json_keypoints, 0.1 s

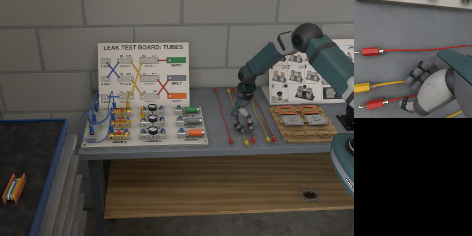R 323 -466 826, -41 44 -80, 54 -59 -60, 25, tips 15 26 124, 23 66 125, 7 66 125. Base. Camera 714 1037 1797, -5 -85 -52, -100 6 0
{"arm": {"points": [372.0, -518.0, 922.6, 311.0, -452.5, 839.7, 335.3, -478.6, 813.1], "thumb": [14.9, 26.5, 124.4], "index": [23.4, 66.2, 125.1], "middle": [6.6, 65.8, 124.9]}, "base": [0.0, 0.0, 0.000]}

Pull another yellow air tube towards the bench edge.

{"arm": {"points": [372.8, -484.1, 920.0, 310.8, -417.6, 838.4, 336.1, -444.7, 810.3], "thumb": [14.9, 26.8, 124.5], "index": [24.4, 68.2, 126.1], "middle": [6.9, 67.1, 125.3]}, "base": [-0.2, 0.0, 0.000]}
